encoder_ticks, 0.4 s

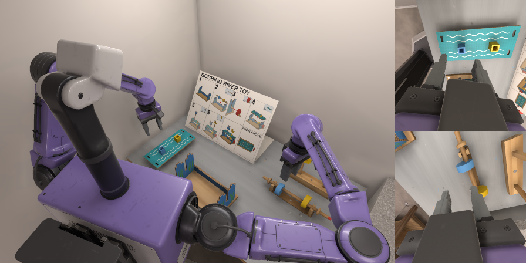R joints 112 86 74 113 -38 -123 15, 408 -397 169, -11 5 -99, 82 -56 -12, 40. L joints 158 -3 10 111 13 -54 79, 463 174 172, 0 0 -100, 80 -60 0, 50. Torso joints 740. Base. Camera -171 -330 898, 65 30 -70, 36 -93 -7
3317,3021,2894,3330,1612,653,2214,40,3841,2016,2164,3315,2191,1434,2945,50,740,0,0,2048

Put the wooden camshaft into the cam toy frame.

3244,3019,2838,3253,1480,803,1908,40,3799,1990,2150,3341,2191,1523,2959,50,740,0,0,2048
